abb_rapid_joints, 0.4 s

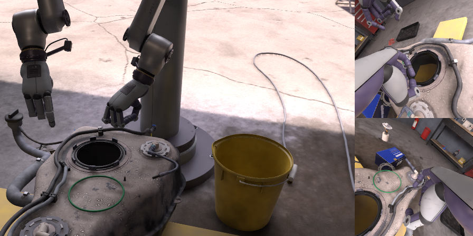R joints 13 79 82 -18 -16 -15, 624 -233 514, 1 10 -100, 96 27 3, 32, tips 17 14 124, 26 89 125, 5 36 99, -11 30 88. L joints -18 98 77 6 -18 -39, 497 -64 433, -4 5 -100, -69 72 6, 0, tips 17 -39 111, 24 -61 112, 5 -36 97, -11 -30 87. Camera 1513 129 1048, -87 -3 -49, -7 100 6
T_ROB_R: MoveAbsJ [12.6,78.6,81.5,-17.7,-16.5,-14.5], vmax, fine, tool0;
T_ROB_R: g_MoveTo 31.8;
T_ROB_R: Set_thumb [17.1,14.1,124.2];
T_ROB_R: Set_index [26.2,88.5,125.3];
T_ROB_R: Set_middle [5.5,36.1,99.1];
T_ROB_R: Set_ring [-10.9,30.5,88.4];
T_ROB_L: MoveAbsJ [-17.6,98.5,76.7,5.8,-18.5,-38.7], vmax, fine, tool0;
T_ROB_L: g_MoveTo 0.0;
T_ROB_L: Set_thumb [17.5,-38.7,111.5];
T_ROB_L: Set_index [24.0,-60.8,112.1];
T_ROB_L: Set_middle [5.5,-35.9,97.5];
T_ROB_L: Set_ring [-10.9,-30.3,86.8];

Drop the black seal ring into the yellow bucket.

T_ROB_R: MoveAbsJ [12.6,78.6,81.6,-17.8,-16.5,-14.5], vmax, fine, tool0;
T_ROB_R: g_MoveTo 31.9;
T_ROB_R: Set_thumb [17.0,13.3,123.5];
T_ROB_R: Set_index [26.1,88.6,125.3];
T_ROB_R: Set_middle [5.5,36.4,99.4];
T_ROB_R: Set_ring [-10.9,30.9,87.5];
T_ROB_L: MoveAbsJ [-16.4,105.4,67.1,-2.7,-14.7,-34.5], vmax, fine, tool0;
T_ROB_L: Set_thumb [17.5,-38.7,112.5];
T_ROB_L: Set_index [24.0,-63.8,114.1];
T_ROB_L: Set_middle [5.5,-36.9,98.5];
T_ROB_L: Set_ring [-10.9,-30.4,87.1];
